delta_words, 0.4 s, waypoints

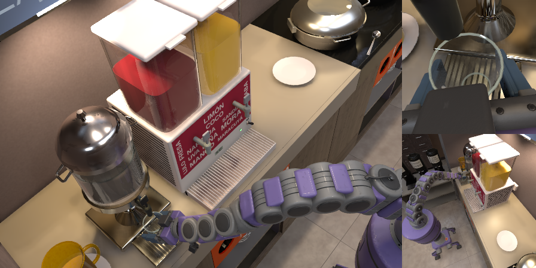R -288 1153 583, -77 53 35, 41 1 91, 72. Base. Camera 1249, -9 76 64, 99 11 0

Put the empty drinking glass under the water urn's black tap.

R down 8 near 1 tipaway 0 close 16 B500500500
